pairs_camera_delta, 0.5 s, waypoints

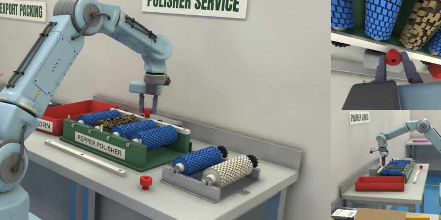R -42 0 1352, -7 97 23, -98 -12 19, 30. Camera 404, 7 -97 -22

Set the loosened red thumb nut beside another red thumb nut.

position x=-3 y=-3 z=+12 rotation rx=+3.9 ry=-51.0 rz=-11.6 grip=-29
